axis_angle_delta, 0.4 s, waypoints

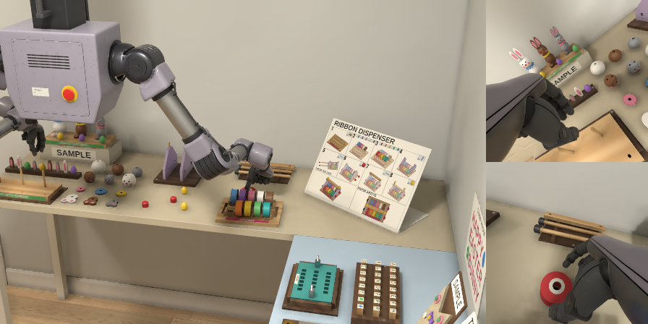R 458 -453 840, 6 35 -93, 97 -23 -2, 42, tips 15 7 125, 24 85 126, 5 44 74, -11 40 66, -27 38 59. L 312 323 975, 0 0 -100, -100 0 0, 20, tips 15 -30 125, 22 -65 126, 5 -64 125, -11 -40 67, -27 -37 59. Base. Camera -1583 -865 1849, 90 19 -40, 21 -98 0

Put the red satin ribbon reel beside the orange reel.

right position: -0.1 0.0 -2.3; gripper: 4.2; thumb: 0.0 0.0 0.0; index: 0.0 0.0 0.0; middle: 0.0 0.0 0.0; ring: 0.0 0.0 -0.1; little: 0.0 0.0 0.0
left position: 0.0 0.0 0.0; gripper: 2.0; thumb: 0.0 0.0 0.0; index: 0.0 0.1 0.0; middle: 0.0 0.0 0.0; ring: 0.0 -0.1 0.0; little: 0.0 0.0 0.0
base: 0.0 0.0 0.0
